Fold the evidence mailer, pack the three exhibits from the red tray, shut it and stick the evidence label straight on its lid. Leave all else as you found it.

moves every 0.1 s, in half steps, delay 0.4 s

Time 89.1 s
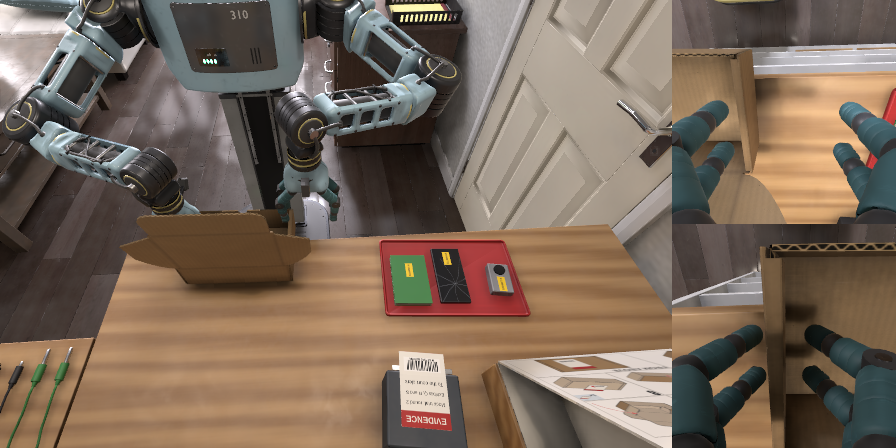C552 R419660359500600500600500503030t519477631i519523631m481523631r481477631e352608396 L487639367500600499600500502081t518549632i519451631m481451631r481549631e548594411

R497500503 L503500503
R495500504
hold
R498498504
hold
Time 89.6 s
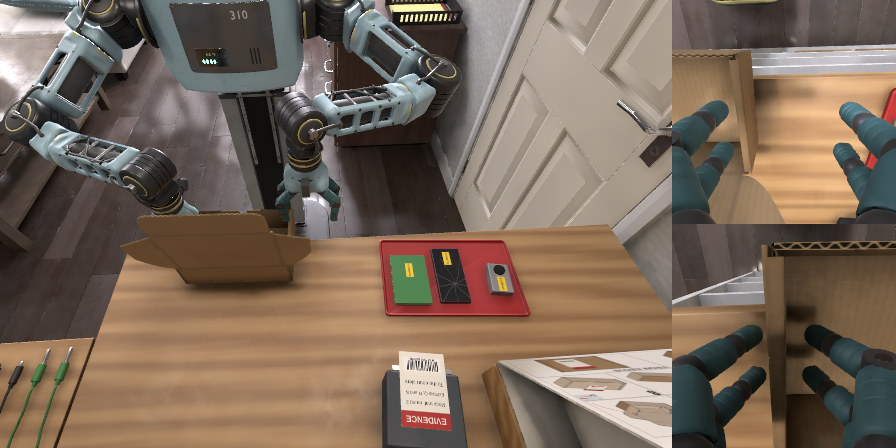C552 R419660359500600500600500503030t519477631i519523631m481523631r481477631e352608396 L487639367500600500600500503081t518549632i519451631m481451631r481549631e548594411

hold
hold
Rt500505500i500494500m500495500r500504501 L550500510t500496500i500505500m500505500r500495500
L604502514500502500500
Rt500505500i500494500m500495500r500504500 L646510504
Rt500505500i500494500m500495500r500506500 L658516488t500497500i500506500m500506500r500495500
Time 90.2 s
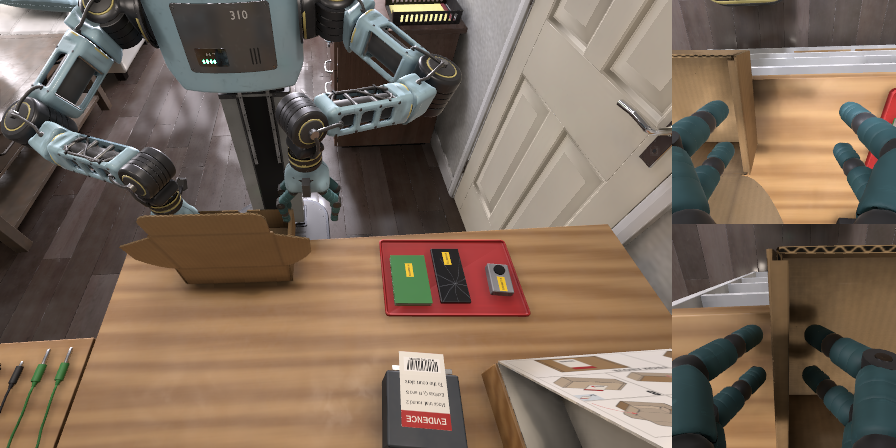C552 R419660359500600500600500503030t519477631i519523631m481523631r481477631e352608396 L487639367500600500600500503081t518549632i519451631m481451631r481549631e548594411

Rt500505500i500494500m500495500r500506500 L657522474500502500500t500490500i500516500m500516500r500485500
Rt500505500i500494500m500495500 L656522467t500497500i500506500m500506500r500494500
Rt500505500i500494500m500495500r500505500 L655522465t500502500i500496500m500496500r500503500
Rt500506500i500494500m500495500r500506500 L647520466
Rt500501500i500499500m500495500r500506500 L607514477e509490516
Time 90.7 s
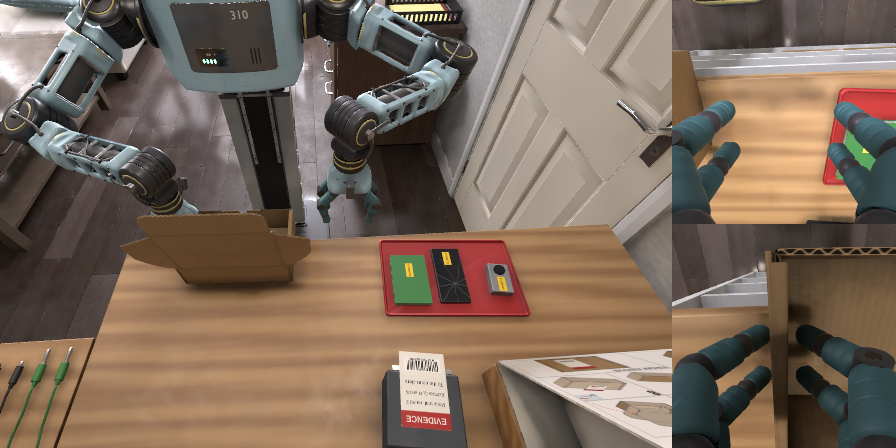C552 R419660360500600500600500503016t519484631i519516631m481517631r481483631e352608396 L510641367500600500600500502070t518544632i519457631m481457631r481544631e558592423

Ri500499499m500497500r500501499 L556508489m500497500e504490505
R498498501t500510496i500485493m500487495r500513494 L519502497e500494497
R499496498t500519491i500472485m500476487r500525486
R501496486t500524486i500465477m500468478r500534478
R504496468500498500500
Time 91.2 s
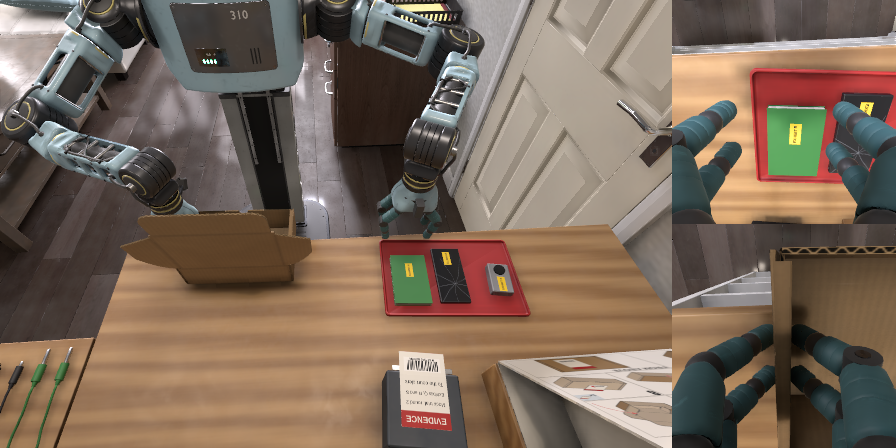C552 R419660360500600500600500503008t519488632i519512632m481511632r481488632e352608396 L539645360499600500600501501071t518544632i519457631m481456631r481544631e564589433

R510498441500496500500t500522487m500469479r500532479
R512498424500494500500i500467478
R512498424
R511498438497496500500e542484475
R506498461
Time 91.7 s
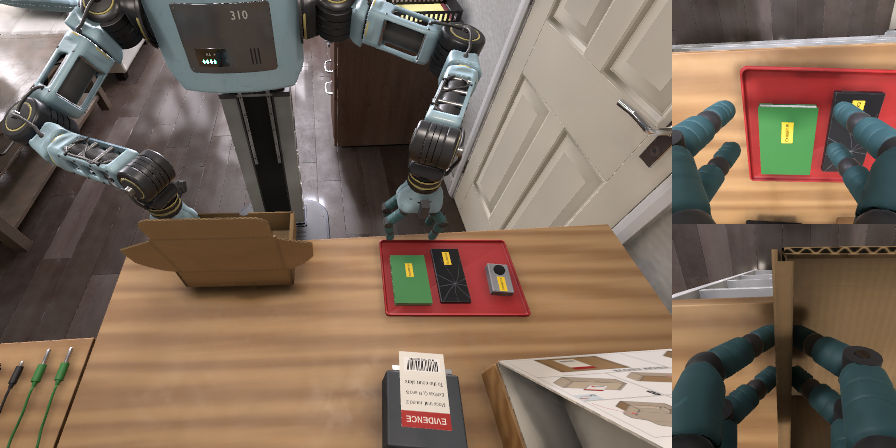C552 R419659356500600501600500504003t519490630i519509631m481509631r481490631e353608395 L540645360500600500600500501072t518544632i519456631m481456631r481544631e564588433

R501498483497498500500
hold
hold
hold
R498500501
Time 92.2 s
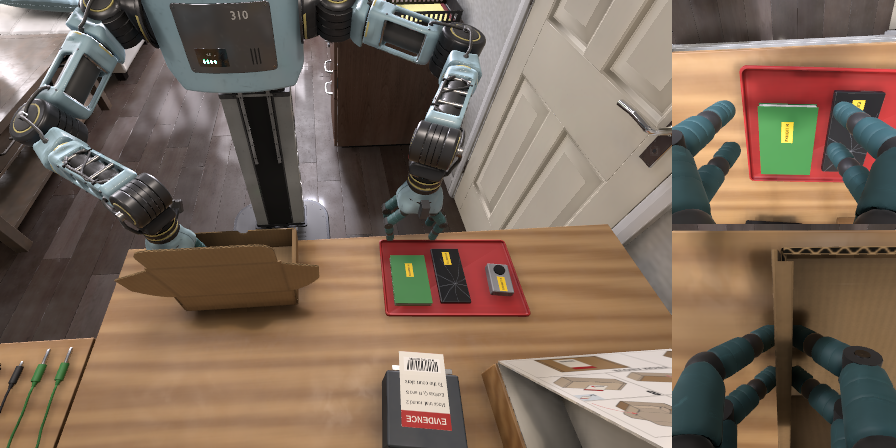C552 R422659343500600501600500507003t519490630i519509631m481509631r481490631e361605390 L540645360500600500600500501072t518544632i519456631m481456631r481544631e564588433

hold
L496498501
hold
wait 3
Rt499521488 L498498501 B502504500
B508514499
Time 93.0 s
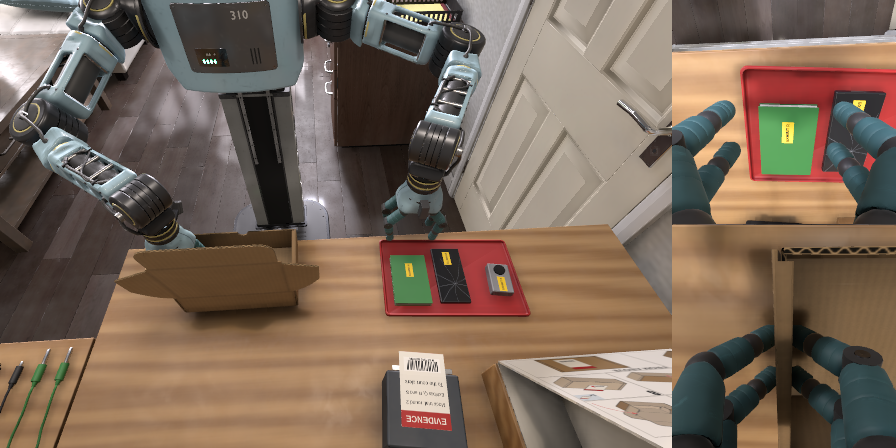C552 R422659343500600500600500507003t519490630i519509631m481509631r481490631e362605390 L540645360500600500600500501072t518544632i519456631m481456631r481544631e564588433

B516528497
B522540496
B525546497
B524544497
B519535497
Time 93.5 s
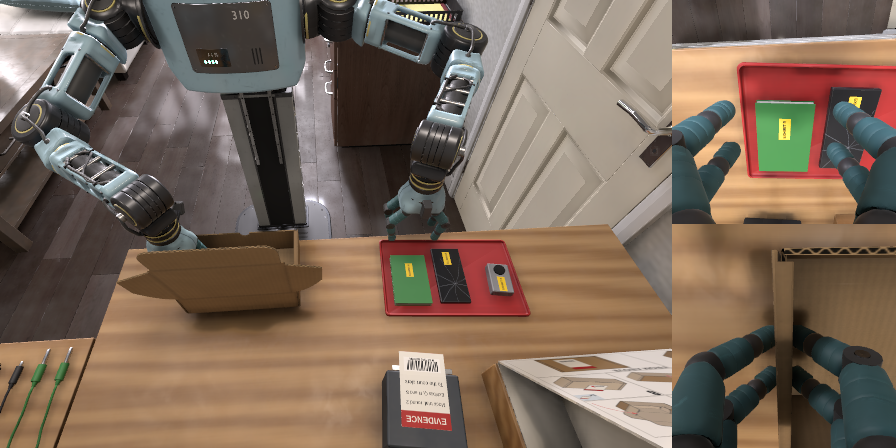C552 R424659342500600500600500507003t519490630i519509631m481509631r481490631e364605389 L542644358501600500600499501072t518544632i519456631m481456631r481544631e566588431

B512521498
hold
hold
hold
hold
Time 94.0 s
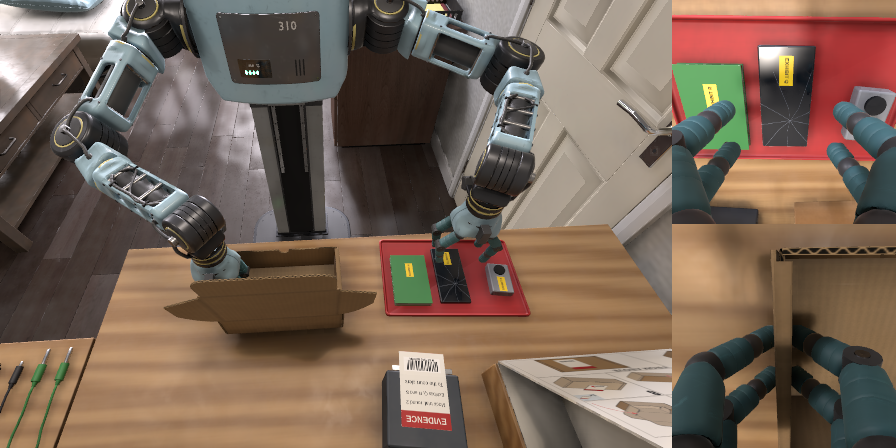C552 R446660331499600500600501506003t518490630i519509631m481509631r481490631e384605380 L564646346499600500600501500072t518544632i519456631m481456631r481544631e587588420

hold
hold
hold
hold
R497498503t500521489m500469478
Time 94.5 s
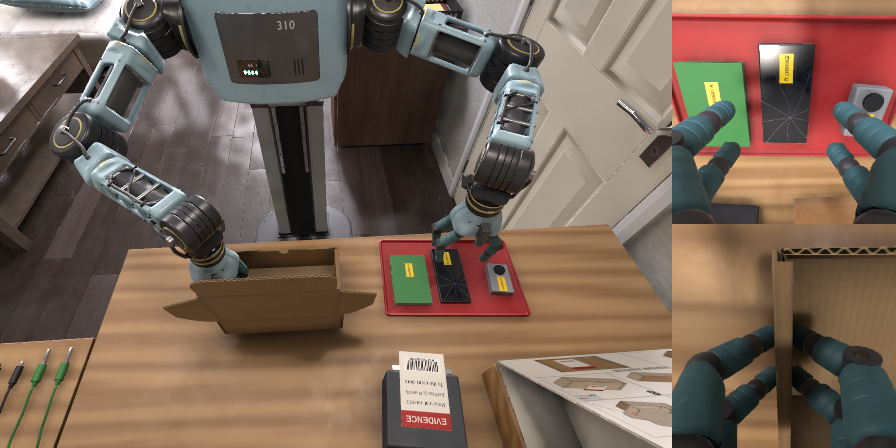C552 R445659331500600500600500506003t518490630i519509631m481509631r481490631e386605379 L563645346500600500600500500072t518544632i519456631m481456631r481544631e589588419

hold
hold
R498502501t500512495i500480490m500481490r500519491 L500520500
R498504501t500501499i500498499m500498499r500502499 L502538499500502500500
Rt500498500i500502500m500502500r500498500 L503538500
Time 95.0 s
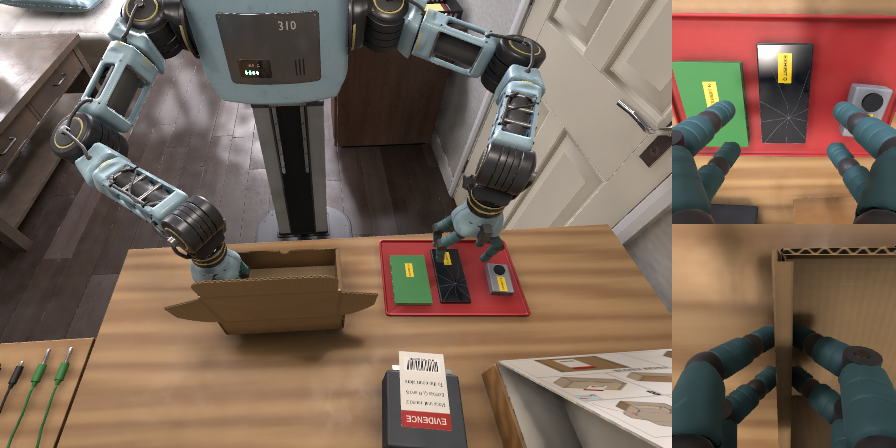C552 R446659331500600500600500506003t519490630i519509631m481509631r481490631e386605379 L564645346500600500600500500072t518544632i519456631m481456631r481544631e589588419

Rt500496500i500504500m500504500r500496500
Rt500491500i500510500m500509500r500491500
R498498504t500487500i500514500m500514500r500487500
Rt500491500i500511500m500510500r500491500
R497488503t500496500i500505500m500505500
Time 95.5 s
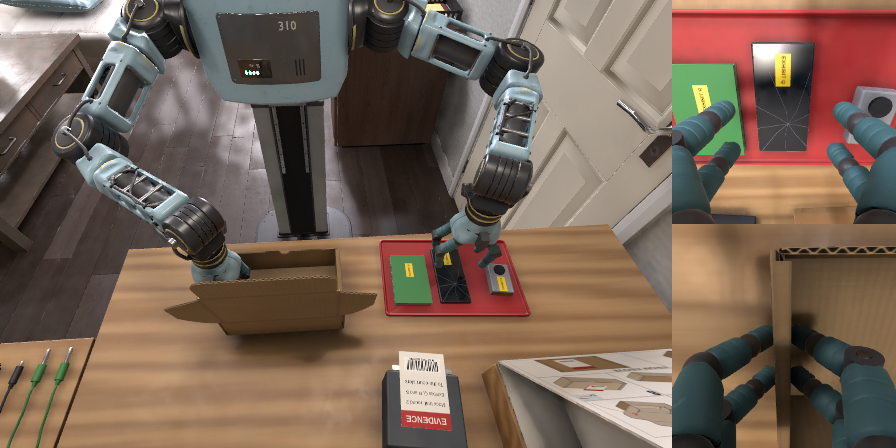C552 R446660331500600500600500506008t519487631i519512631m481512631r481487631e386605379 L564651345500600500600500499072t518544632i519456631m481456631r481544631e588590418

R498450501r500499500
R496406501500496500500t500501500
R490384503496480501500
R480384507493458501500
R471394509488436502500
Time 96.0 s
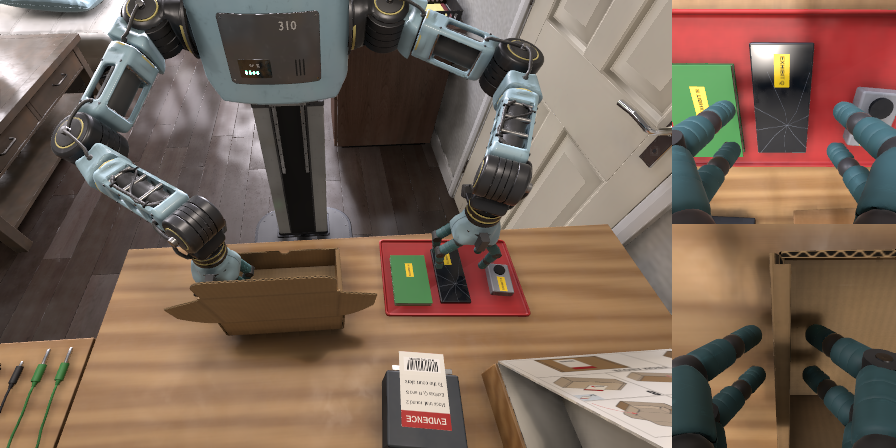C552 R446659331500600500600500506031t519476631i519524632m481523631r481477631e386605379 L564651346500600500600500499072t518544632i519456631m481456631r481544631e588590418

R464402507488422502500
R465408506487414503500
R469410500486410502500
R476412494484410503500
R482414489484410503500
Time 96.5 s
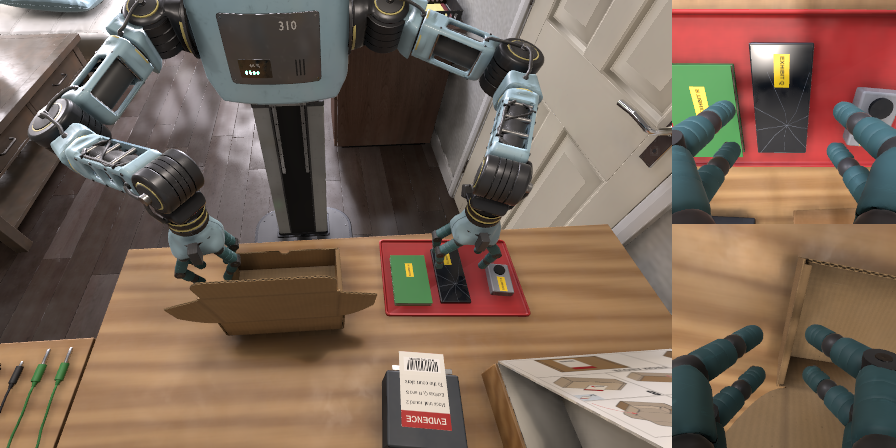C552 R443637332500600495595502530030t519477631i519524632m481523631r481477631e382597378 L564651346500600500600500499072t518544632i519456631m481456631r481544631e588590418

R485414486484412503500
R490418479486412502500
R494438450486420502500
R501464415488426502500
R506486384488434502500 L498500501
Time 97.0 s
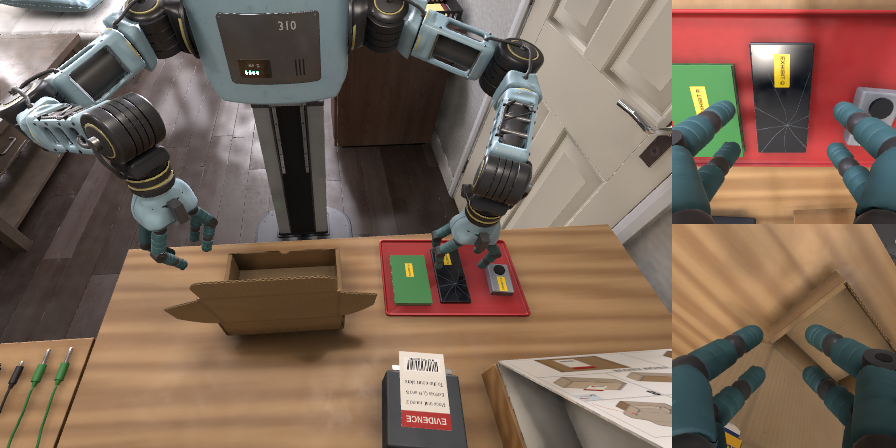C552 R437619330504599485559509580030t519477631i519524632m481523631r481477631e375589379 L564651346500600500600500499072t518544632i519456631m481456631r481544631e588590418

R509498374488442502500
R507502407490460501500
R503500451
R498500486
hold
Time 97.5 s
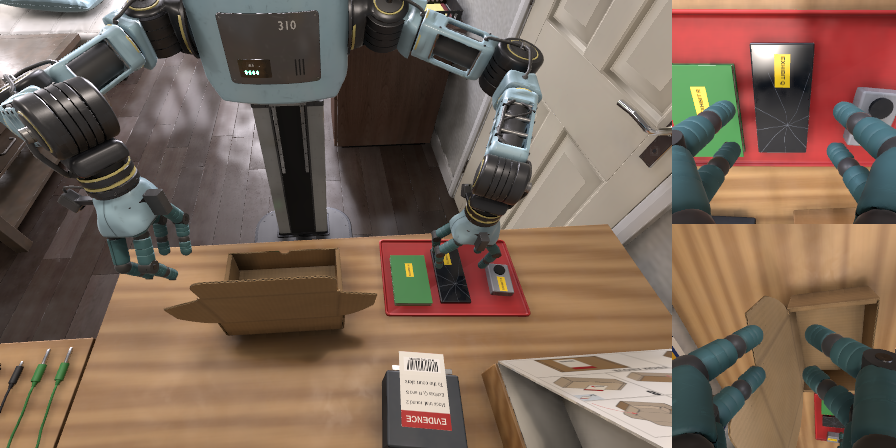C552 R438609315513598482508517598030t519477631i519523632m481523631r481477631e379583376 L564651346500600500600500499072t518544632i519456631m481456631r481544631e588590418

hold
hold
hold
L500528500
L500558500
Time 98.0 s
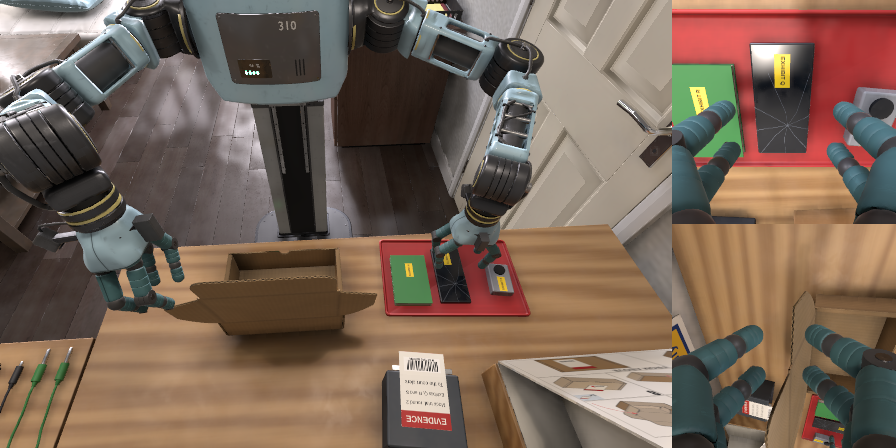C552 R438609306515597481494520598030t519477631i519523632m481523631r481477631e385581373 L564651346500600500600500499072t518544632i519456631m481456631r481544631e588590418

L501576502
L501572502
L500554503
L500536503
L498518501
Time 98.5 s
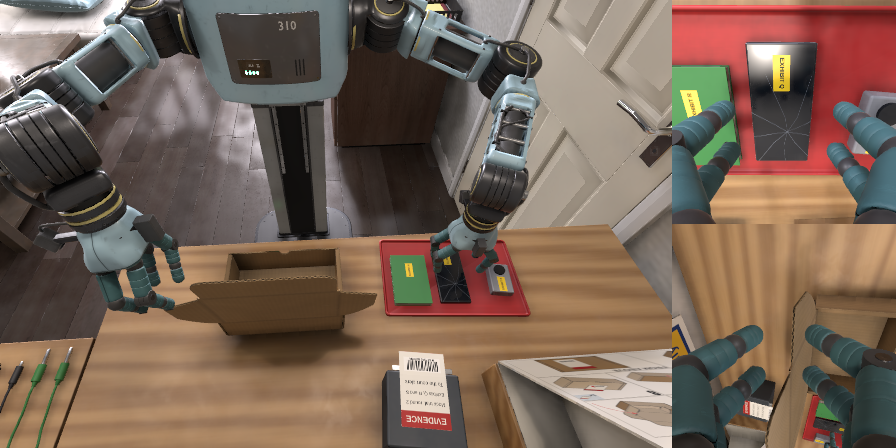C552 R438609306515597480495521598030t519477631i519523632m481523631r481477631e385581374 L564656345500600500600500499072t518544632i519456631m481456631r481544631e588591418

L498508501
hold
hold
hold
Lt500496500i500505500m500505500r500496500
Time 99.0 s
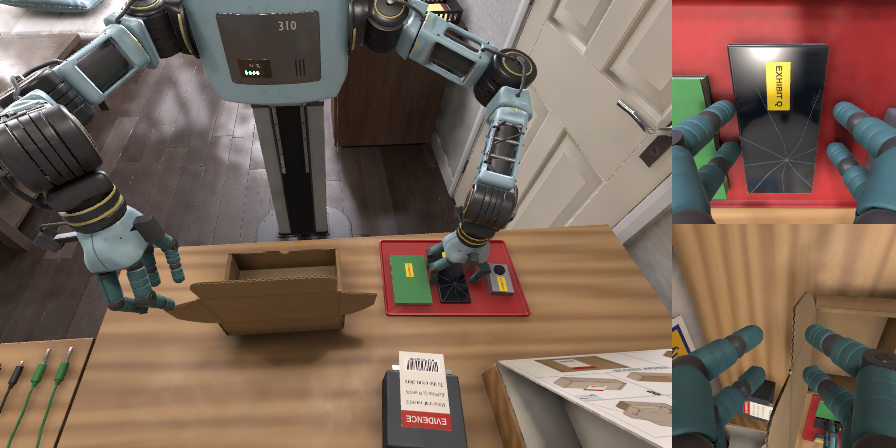C552 R438609306515597480495521598030t519477631i519523632m481523631r481477631e385581374 L565666345500600500600500499072t518544632i519456631m481456631r481544631e587595417

hold
Lr500496500
Lt500496500i500499500m500505500r500495500
Lt500496500m500505500r500495500
Lt500496500m500501500
Lt500495500r500495500
Lm500499500r500495500
Lt500495500
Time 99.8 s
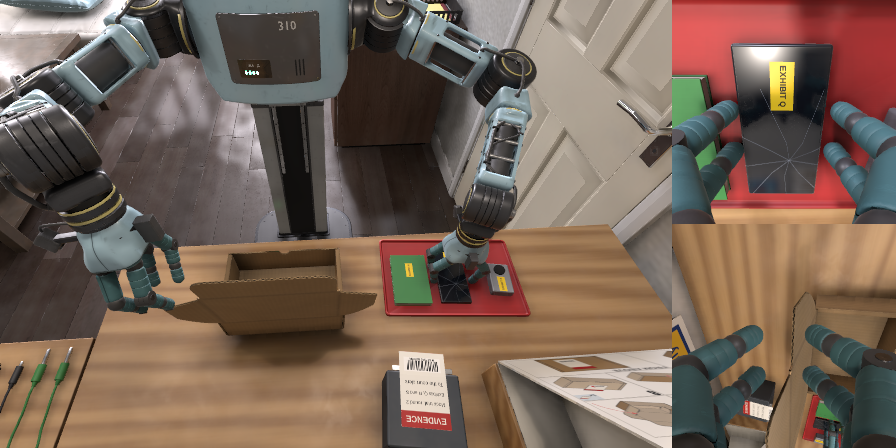C552 R438609306515597481495520598030t519477631i519523632m481523631r481477631e385581374 L565666345500600500600500499067t518541631i519458631m481459631r481540631e587595417

Lt500495500r500495500
Lt500495500r500499500
Lt500495500
Lt500496499i500506500m500507500r500494499
Lt500490498i500517498m500517498r500484497
Lt500484497i500526496m500527496r500474494
Lt500484497i500527496m500528495r500474494
hold
Li500525496
hold
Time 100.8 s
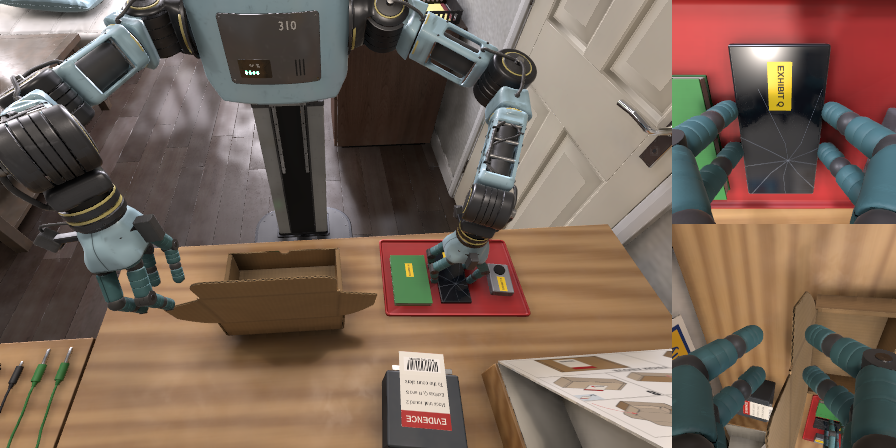C552 R438609306515597481495520598030t519477631i519523632m481523631r481477631e385581374 L565666345500600500600500499059t518535631i519459631m481460631r481535631e587595417

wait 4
L500494503
L500488503
L498470501
L498448501
L497420503
L497404503
L498422501
hold
L498484501
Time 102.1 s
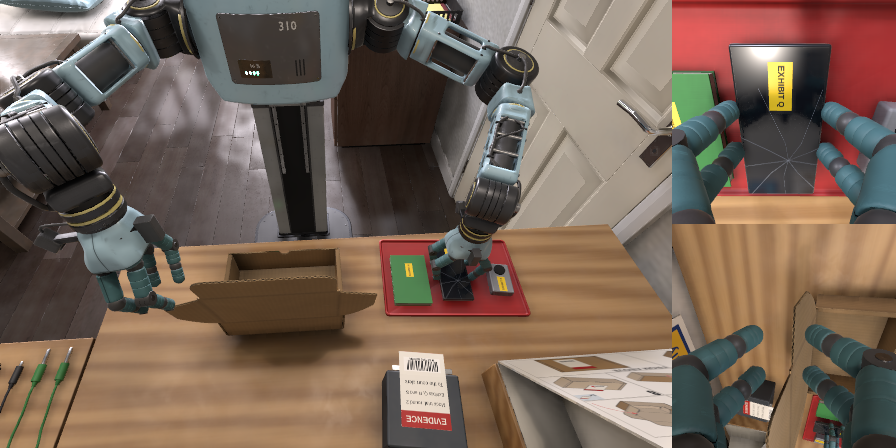C552 R438609306515597481495520598030t519477631i519523632m481523631r481477631e385581374 L565661345500600500600500499058t518534631i519460631m481460631r481535631e587594418

hold
hold
hold
L446488496500528500500
L396478489500556500500e475508453
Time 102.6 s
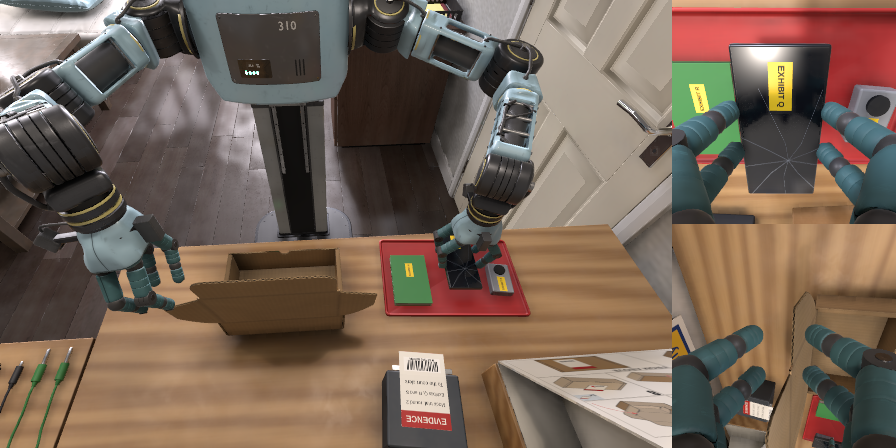C552 R438609306515597481495520598030t519477631i519523632m481523631r481477631e385581374 L565650345500600500600500499058t518534631i519460631m481460631r481535631e588590418

L353470481500578500500e462508430
L340468482500586500500
L337468481500588500500
L338470483500588500500
R500498503 L340474482500586500500
L340480482498586501500
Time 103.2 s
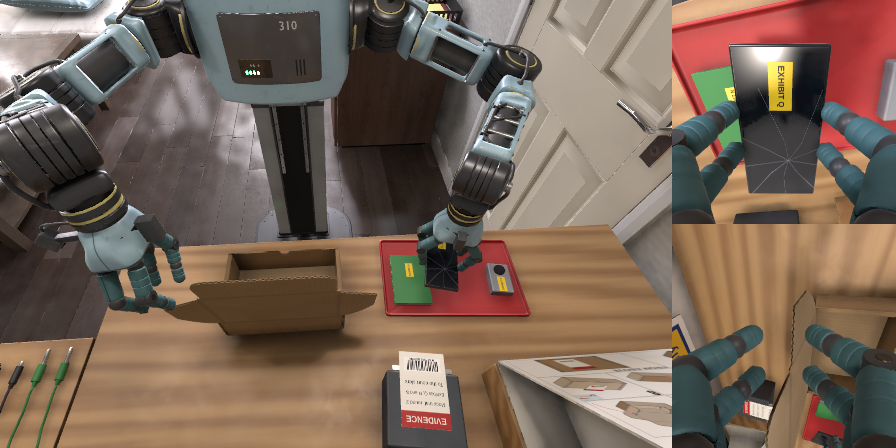C552 R438609306515597480495520598030t519477631i519523632m481523631r481477631e385581374 L552647344500600500597500475058t518534631i519460631m481460631r481535631e585591413

L337486479498586501500
L339490477498586501500
L337494476498584501500e379490429
L340500476498580501500
L350516475498556501500
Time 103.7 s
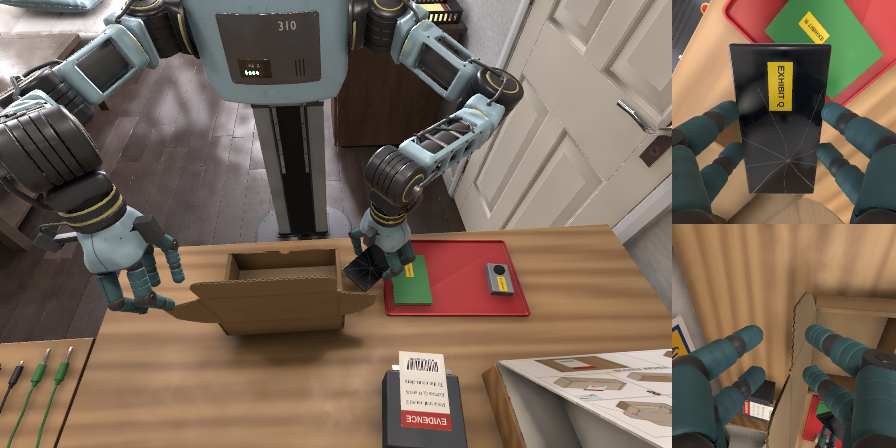C552 R438609306515597481495520598030t519477631i519523632m481523631r481477631e385581373 L518642339501600501563500422058t518534631i519460631m481460631r481535631e570593395

L370542477498530501500
L412584483
L455618491
L489616499
L501592502
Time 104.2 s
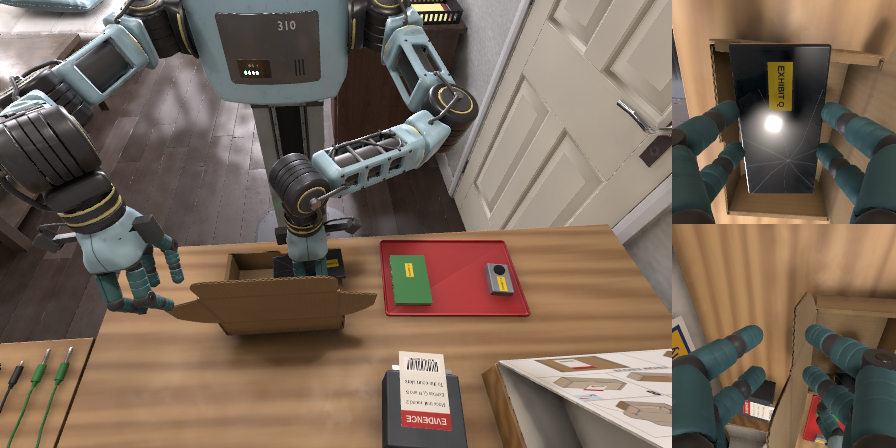C552 R438609306515597481495520598030t519477631i519523632m481523631r481477631e385581374 L485642334501600501510501400058t518534631i519460631m481460631r481535631e545592380

L505558503
L504536502
hold
L503508503
hold
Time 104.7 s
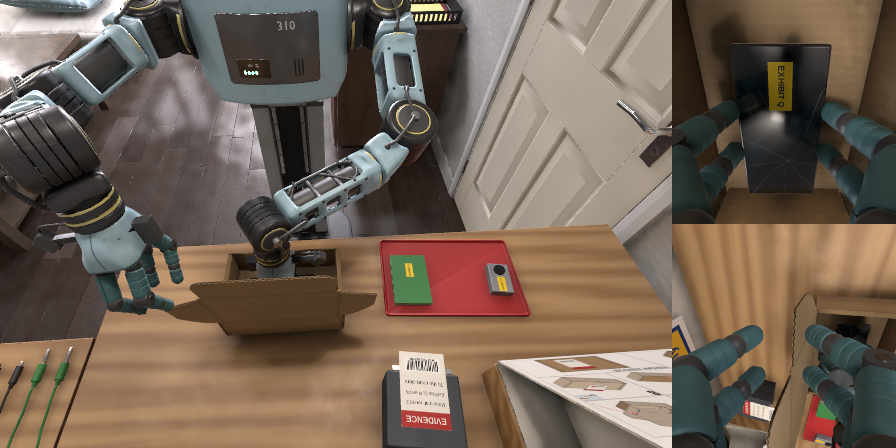C552 R438609306515597481495520598030t519477631i519523632m481523631r481477631e385581374 L473661331501600501505501400058t518534631i519460631m481460631r481535631e532600380

hold
hold
hold
hold
L503498503
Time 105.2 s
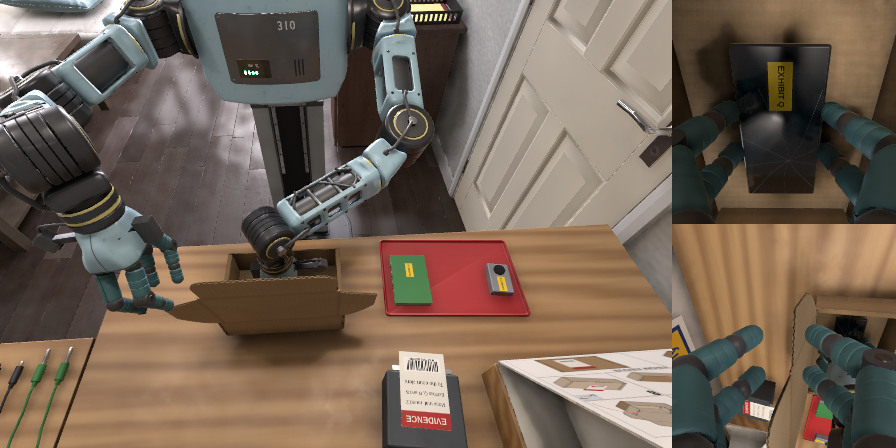C552 R438609306515597481495520598030t519477631i519523632m481523631r481477631e385581374 L474666332500600500506500400058t518534631i519460631m481460631r481535631e532602381

L504498502
hold
hold
L503498503
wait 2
Lt500488498i500519497m500520497r500481496
Lt500496500i500506500m500507500r500493500
Lt500501500i500499500m500499500r500501500
Lt500503500i500497500m500497500r500503500
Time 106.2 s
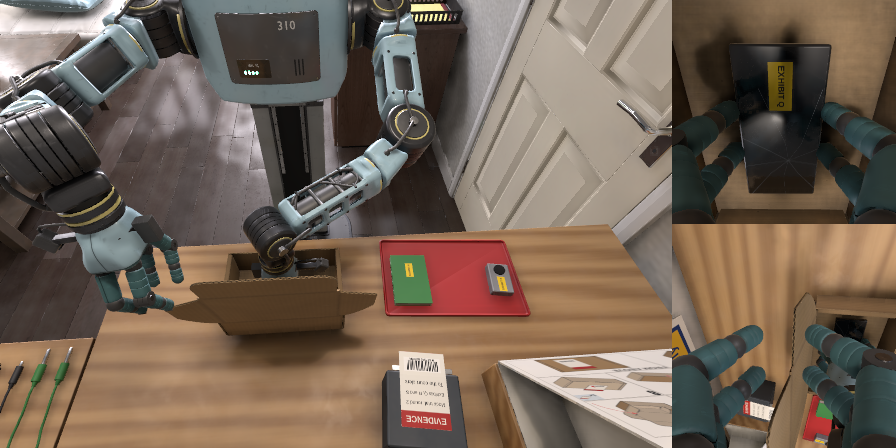C552 R438609306515597481495520598030t519477631i519523632m481523631r481477631e385581374 L474666332500600500506500400058t518534631i519460631m481460631r481535631e532602381

Lt500505500i500495500m500495500r500505500
Lt500517500i500486500m500486500r500517500
Lt500515500i500488500m500488500r500515500
Lt500510500i500495500m500495500r500510500
Lt500502500
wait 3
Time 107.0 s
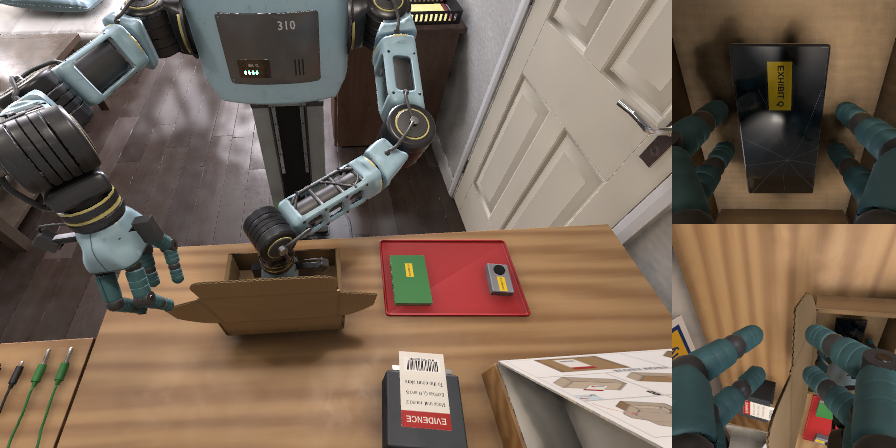C552 R438609306515597481495520598030t519477631i519523632m481523631r481477631e385581374 L474666332500600500506500400084t518549631i519448631m481449631r481548631e532602381

L501496502
L501488502
L501472502
L500436503
L501402504e512456487
L501388504
L511398509
